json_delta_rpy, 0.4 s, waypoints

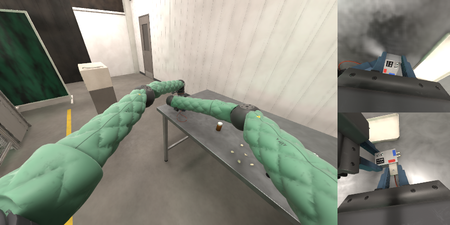R 1030 139 19, 63 -35 -69, -49 -87 0, 21. L 1088 157 18, -9 -16 -98, 87 -49 1, 39. Camera 155 27 568, 80 23 -55, 27 -96 0

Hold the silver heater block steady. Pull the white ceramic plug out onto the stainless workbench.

{"right": {"position": {"x": -4.7, "y": 2.7, "z": 0.0}, "rotation": {"roll": 0.0, "pitch": -0.1, "yaw": 0.1}, "grip": 0.00}, "left": {"position": {"x": -0.2, "y": -1.1, "z": 0.1}, "rotation": {"roll": -0.1, "pitch": 0.1, "yaw": 0.0}, "grip": 0.00}}
